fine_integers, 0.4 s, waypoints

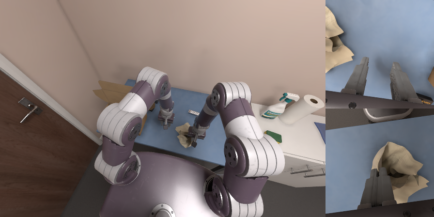R 346 -103 896, -1 0 -100, -4 100 0, 3. L 399 93 914, 0 0 -100, 1 100 0, 40. Base. Camera 12 18 1676, 55 14 -82, 24 -97 0
34617,-10315,89611,682,-31358,-18,272,39945,9252,91441,231,31387,77,3972,0,0,0

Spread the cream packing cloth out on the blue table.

34501,-15360,89852,1965,-31282,-55,466,39342,5865,90921,259,31346,-41,3972,12,-56,-1
